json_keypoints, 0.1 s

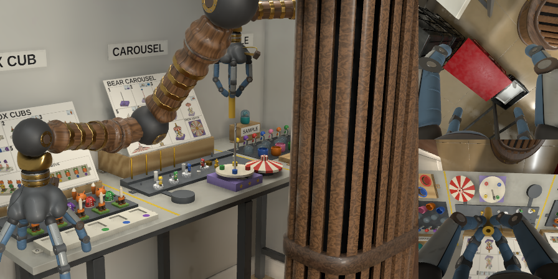R 600 -249 1129, 1 -1 -100, 63 77 0, 18, tips 0 -19 178, 19 0 178, 0 19 178, -19 0 178. L 249 653 901, 0 0 -100, 0 -100 0, 195, tips 0 110 179, 110 0 179, 0 -110 179, -110 0 179. Base. Camera -886 1140 1487, 73 -63 -25, -65 -76 0
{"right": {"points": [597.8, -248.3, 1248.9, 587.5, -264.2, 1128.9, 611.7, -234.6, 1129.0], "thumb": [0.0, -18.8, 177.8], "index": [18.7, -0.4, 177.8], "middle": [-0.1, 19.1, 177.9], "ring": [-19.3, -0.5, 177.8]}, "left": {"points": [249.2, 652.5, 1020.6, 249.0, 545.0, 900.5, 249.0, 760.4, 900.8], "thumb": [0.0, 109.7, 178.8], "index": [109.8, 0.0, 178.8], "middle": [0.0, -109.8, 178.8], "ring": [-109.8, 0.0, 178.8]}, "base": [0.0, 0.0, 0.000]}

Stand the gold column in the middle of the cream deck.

{"right": {"points": [570.9, -235.4, 1262.3, 563.6, -245.1, 1142.3, 578.7, -226.7, 1142.3], "thumb": [0.0, -8.0, 171.9], "index": [3.8, -1.2, 169.2], "middle": [1.5, 3.3, 169.2], "ring": [-4.4, 1.2, 169.8]}, "left": {"points": [249.1, 652.3, 1020.7, 248.9, 544.8, 900.6, 248.9, 760.2, 900.9]}, "base": [-0.1, 0.0, 0.000]}
